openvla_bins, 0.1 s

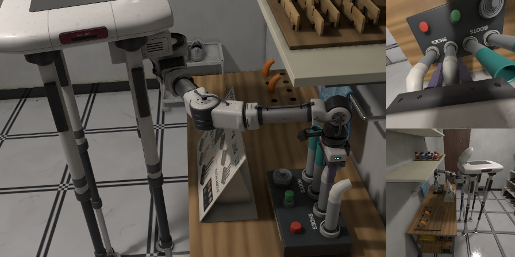R 398 135 1283, 7 82 57, 1 -58 82, 34. Base. Camera 1091, -7 -81 -58

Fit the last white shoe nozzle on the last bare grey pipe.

128 128 128 128 128 128 131 128 128 128
